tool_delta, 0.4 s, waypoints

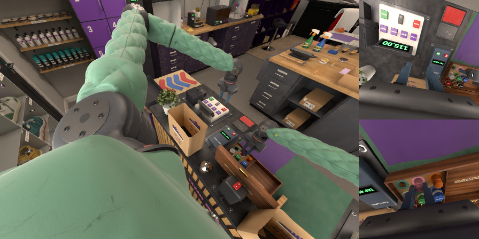R 394 750 358, -29 94 -18, 55 0 -84, 21. L 278 560 635, 0 100 0, 57 0 -82, 40. Base. Head 55 50. Camera 1693, 0 77 64, 100 1 0

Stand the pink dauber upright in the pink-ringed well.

R500500499500500500515 L500500500 B500500500
